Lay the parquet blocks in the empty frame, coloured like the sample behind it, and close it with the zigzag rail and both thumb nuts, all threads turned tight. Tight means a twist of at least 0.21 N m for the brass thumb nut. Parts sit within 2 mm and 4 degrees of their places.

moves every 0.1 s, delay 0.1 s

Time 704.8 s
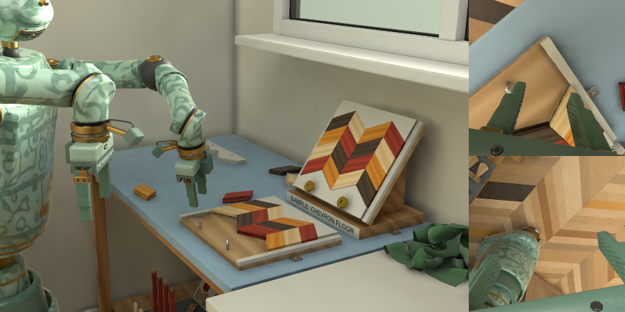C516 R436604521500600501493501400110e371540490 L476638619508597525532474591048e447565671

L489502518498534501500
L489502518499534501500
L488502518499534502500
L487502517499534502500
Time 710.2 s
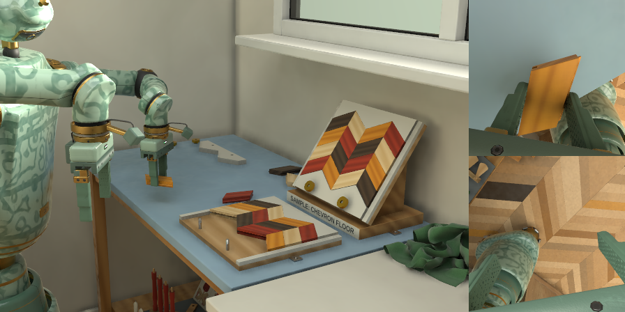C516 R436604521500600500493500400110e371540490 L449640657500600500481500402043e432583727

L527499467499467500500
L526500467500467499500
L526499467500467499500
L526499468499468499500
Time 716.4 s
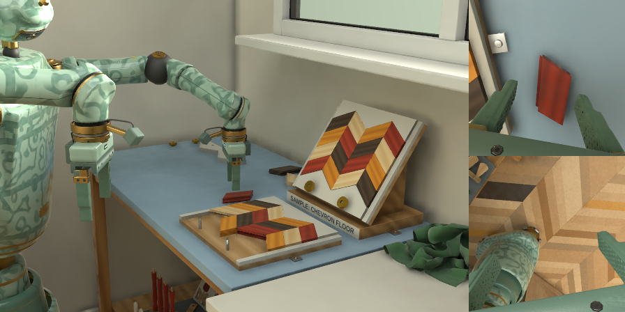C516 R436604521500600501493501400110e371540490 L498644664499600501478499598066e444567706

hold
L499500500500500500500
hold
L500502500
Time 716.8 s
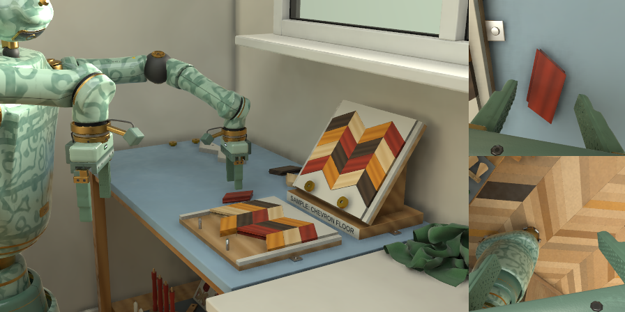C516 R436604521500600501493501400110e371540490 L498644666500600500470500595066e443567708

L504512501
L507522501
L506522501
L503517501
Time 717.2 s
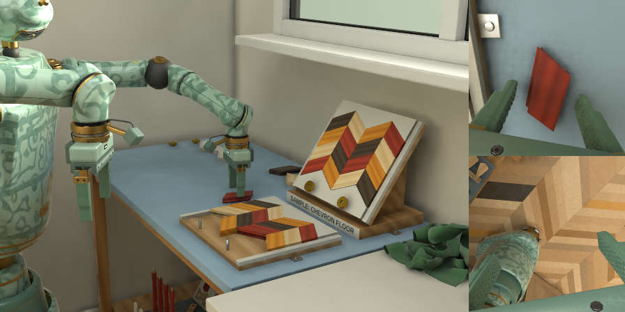C516 R436604521500600501493501400110e371540490 L500651666500600500471500596066e444571706

L500509501
L500504501
hold
hold
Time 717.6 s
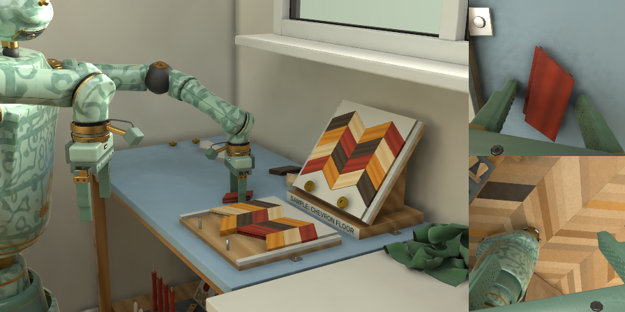C516 R436604521500600501493501400110e371540490 L500655667500600500471500596066e444574705

L499499500500500500464
L499499500
hold
hold
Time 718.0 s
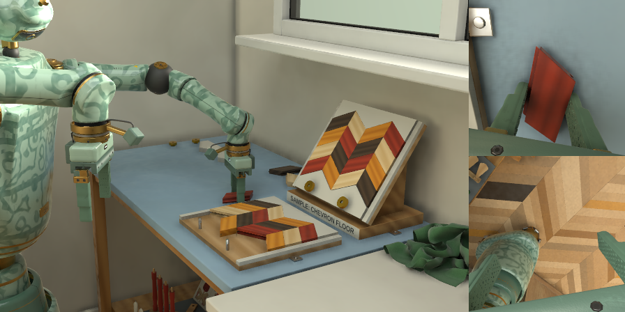C516 R436604521500600501493501400110e371540490 L500655667500600500471500596043e444574705

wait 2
L500486500
L499474499500502500500
L497476495500514500500
L495484491500527500500
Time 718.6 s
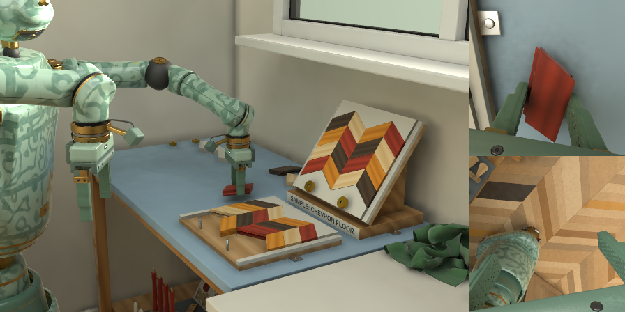C516 R436604521500600501493501400110e371540490 L500647666500600500480500598043e444570706

L495488490500532500500e500496500
L494488489500533500500e501495498
L494489488501533500500
L493491486500533500500
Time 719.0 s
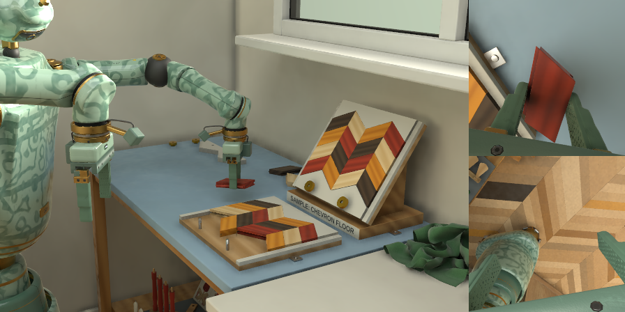C516 R436604521500600501493501400110e371540490 L498643661500600500523500597043e444569706

L493495486500533500500
L493497486500533500500
L492498485500532500500
L492499484500532499500
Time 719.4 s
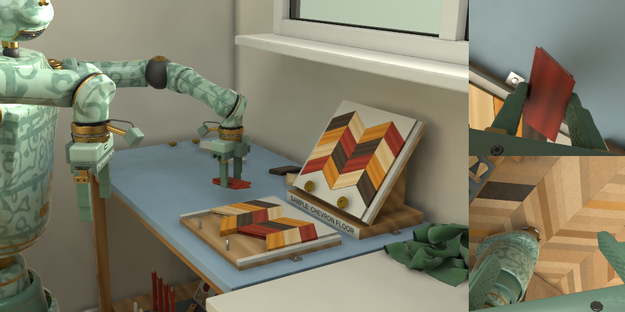C516 R436604521500600501493501400110e371540490 L495641655500600500568500574043e444570704

L493500484500533499500
L493500485500533500500
L492500485500533500500e502503493
L492499485500533500500
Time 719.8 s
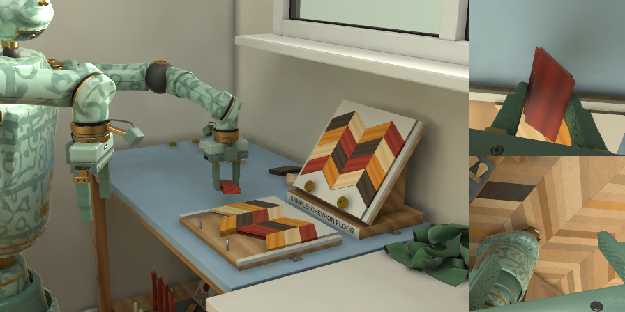C516 R436604521500600501493501400110e371540490 L492641648500600500595500532043e445573702

L492499485500533500500
L493499485500532500500
L493499485500533500500
L492500485500533499500
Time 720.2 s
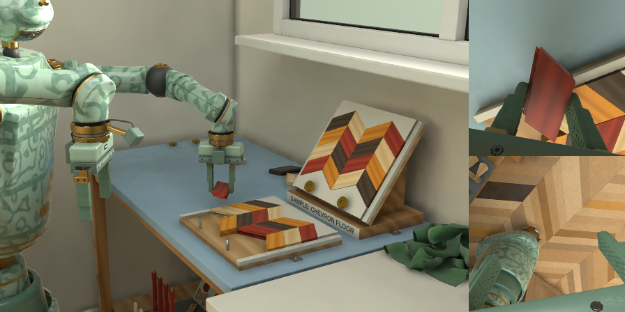C516 R436604521500600501493501400110e371540490 L489641641499600500598501481043e446575699

L492500485500533499500
L492499485500533500500
L493500485500532500500
L493500484500533500500
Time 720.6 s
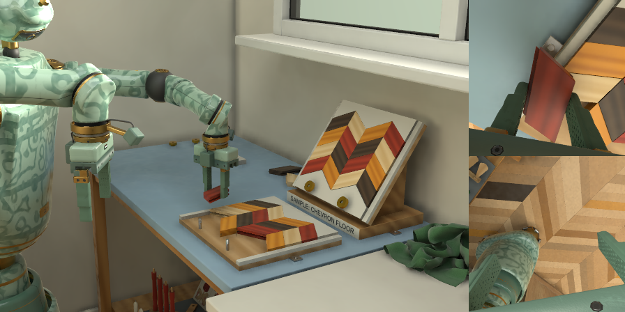C516 R436604521500600501493501400110e371540490 L486641634500600500576500435043e446578695

L493501485500533500500
L492501485500533500500
L492502486500532500500e501504490
L492502485500533500500
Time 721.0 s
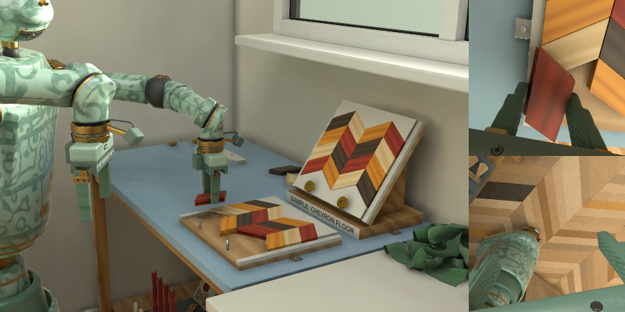C516 R436604521500600501493501400110e371540490 L483641627499600500535501406043e446581690

L493502485500533499500
L493502485500532499500
L494502488500530500500
L495502491500526500500
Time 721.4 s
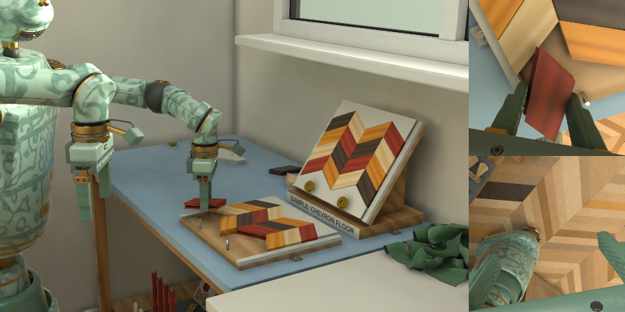C516 R436604521500600501493501400110e371540490 L480643621500600501486501401043e447584685

L497501495500515500500
hold
hold
hold
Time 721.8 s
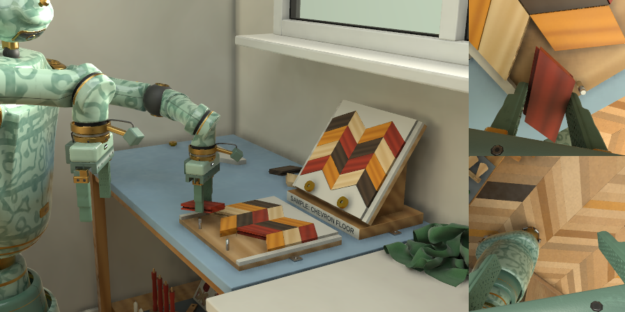C516 R436604521500600501493501400110e371540490 L479643619500600501467501406043e446586683

L500512500
L500523500
L500520499
L500511500500501499500
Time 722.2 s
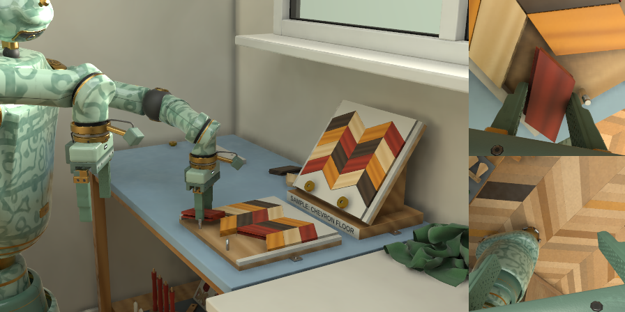C516 R436604521500600501493501400110e371540490 L479650619499600501467501406043e446589682

L502505503500506499500
L504501505500511500500
L505500505500512500500
L504500504500512500500
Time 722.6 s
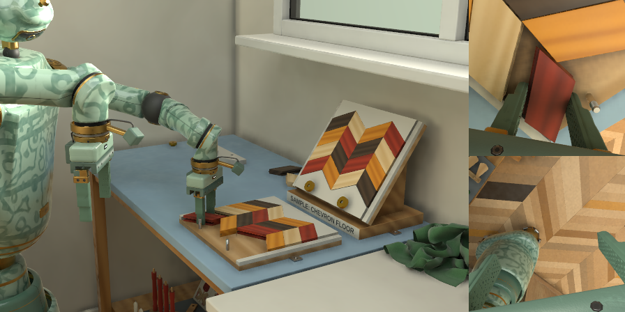C516 R436604521500600501493501400110e371540490 L481652620500600501457501410043e445592682

L502499503500507500500
L501500501500502500510
L500500500500501500505
L499499500501500499500
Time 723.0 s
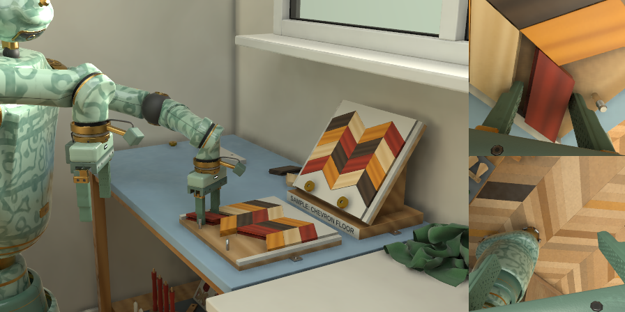C516 R436604521500600501493501400110e371540490 L482652621500600501449501414053e445592683

L497495502506499496500
L496491503511500493500
L497490501514500492500
L499492501514500492500
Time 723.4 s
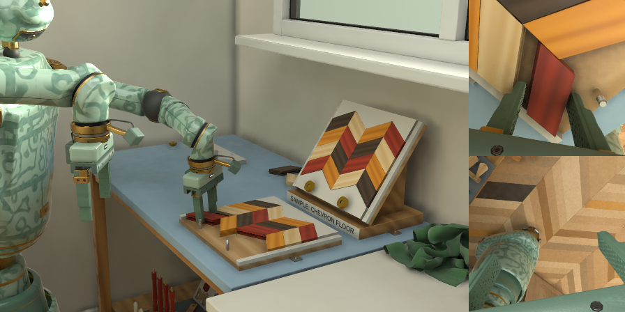C516 R436604521500600501493501400110e371540490 L481650622507599512450514415048e446590681

L505495504509500495500
L511498507
L511500507
L508500505
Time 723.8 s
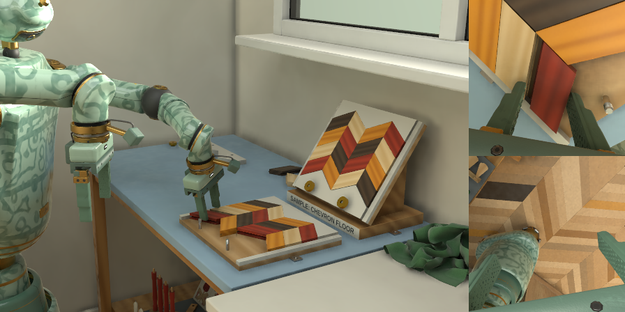C516 R436604521500600501493501400110e371540490 L484648623513597523451526417048e446586676

L504499503
hold
L500500501
hold
hold
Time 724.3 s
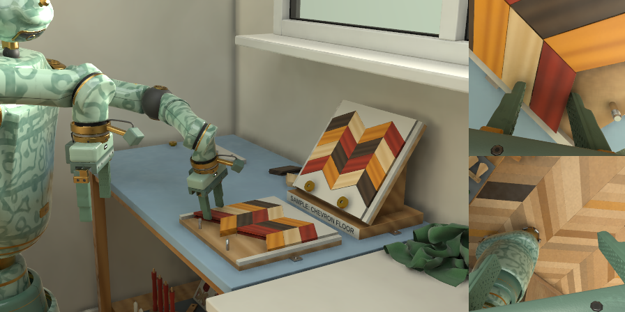C516 R436604521500600501493501400110e371540490 L485648624513597523451526417048e446587676

L497491495
L495482491
L495475493
L498474498
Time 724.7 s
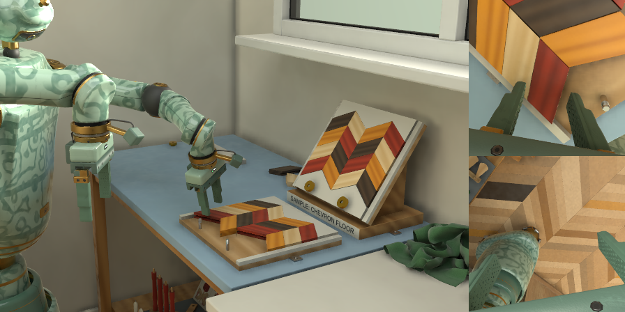C516 R436604520500600501493501400110e371540490 L484643622513596523451526417048e446584675

L499483501
hold
L500499500
hold
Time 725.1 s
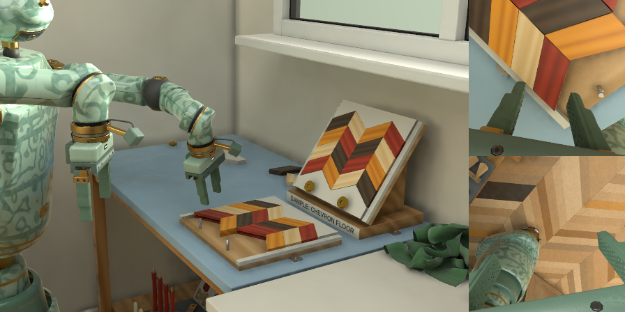C516 R436604521500600501493501400110e371540490 L484637622513597523451526417048e447580675

hold
B502501498
B505502495
B508504492
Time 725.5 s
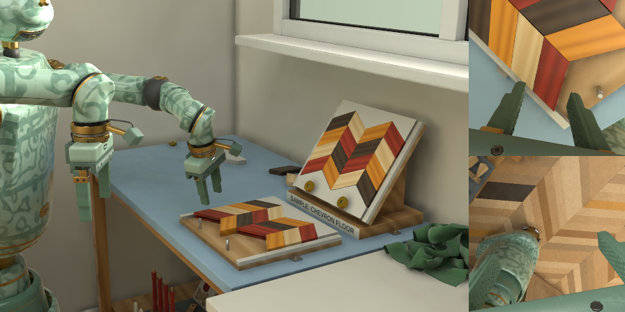C516 R436604520500600501493501400110e371540490 L485637622513597523450526417048e447580675

B512505489
B515507486
B517508484
B519509482
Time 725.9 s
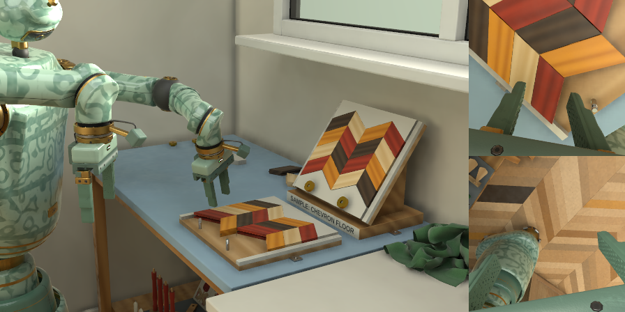C516 R438604519500600501489501401110e372540491 L490637618514597522447526419048e454580673

B521509480
B522510479
B523510478
B523510478
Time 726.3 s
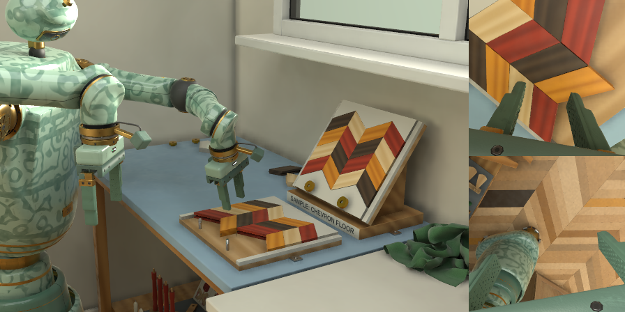C516 R442604516500600501483501402110e373540493 L500637612515596521442526423048e466580670

B523510479
B522509480
B520508482
B517508484
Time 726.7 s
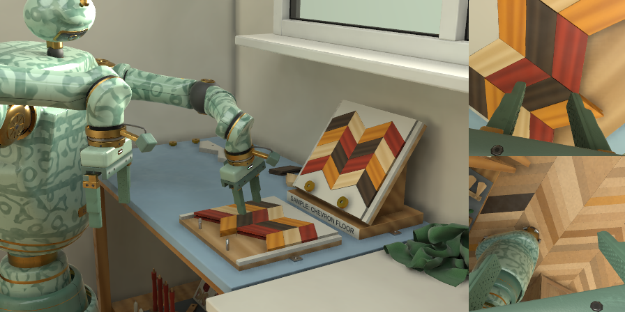C516 R445604513500600501476501403110e375540494 L509637605516597520438526426048e480580665

B515507486
B512506488
B509504491
B506502495
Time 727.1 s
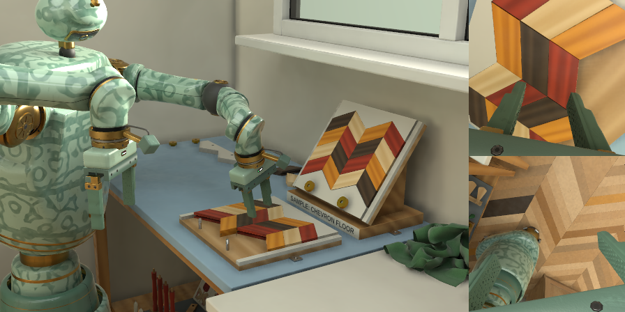C516 R447604511500600501472501404110e376540495 L515637601517597520434526429048e490580660

hold
hold
hold
hold
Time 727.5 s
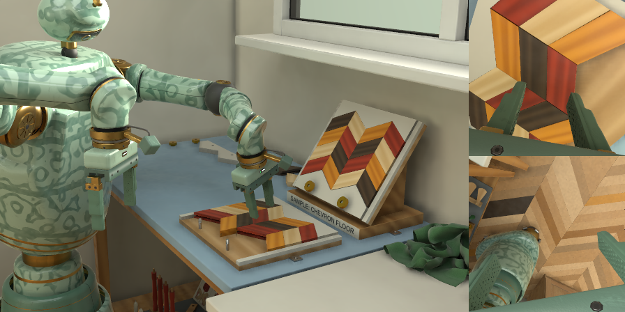C516 R447604511500600501472501404110e377540495 L515637600517597520434526429048e490580660

hold
L491501521499488501518
L483502543498477501500
L482502552497473501500
L484502552497473502500
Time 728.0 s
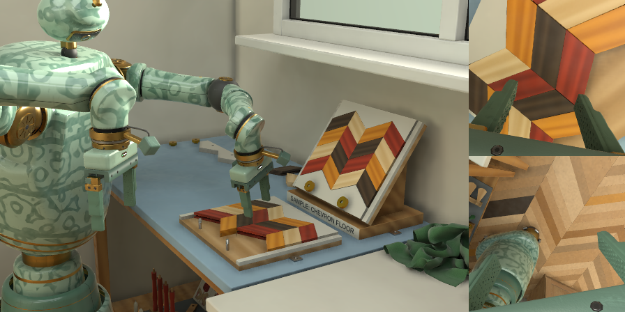C516 R447604511500600501472501404110e377540495 L512638609514597521447525419066e493578669

L487503552497472502500
L490503552497472502500
L493503553497472502500
L497503553497472501500
